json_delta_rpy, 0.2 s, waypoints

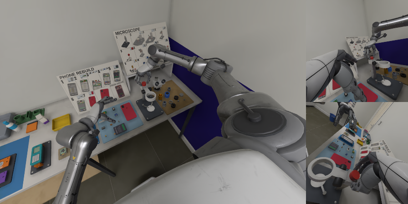R 702 -289 202, 2 0 -100, 21 98 0, 36, tips 14 25 134, 26 76 136, 4 80 136, -11 43 71. L 554 -32 221, 19 -65 -73, -80 33 -50, 104, tips 9 10 133, 25 -112 135, 7 -113 135, -11 -113 131. Base. Head -29 50. Camera 126 -41 741, 56 -31 -77, -49 -87 0

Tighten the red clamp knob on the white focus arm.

{"right": {"position": {"x": -4.3, "y": 4.7, "z": 2.0}, "rotation": {"roll": 0.6, "pitch": 0.5, "yaw": 36.0}, "grip": 0.29, "thumb": {"thumb_x": 0.5, "thumb_y": 5.9, "thumb_z": -0.1}, "index": {"index_x": -1.0, "index_y": 0.0, "index_z": 0.0}, "middle": {"middle_x": 3.2, "middle_y": -0.8, "middle_z": -1.1}, "ring": {"ring_x": 0.0, "ring_y": 0.0, "ring_z": 0.1}}, "left": {"position": {"x": -1.4, "y": 1.2, "z": 0.4}, "rotation": {"roll": -0.3, "pitch": 0.0, "yaw": 0.0}}, "base": {"forward": -0.2, "left": 0.2, "turn_left": 0.0}, "head": {"pan": 0.2, "tilt": 0.0}}
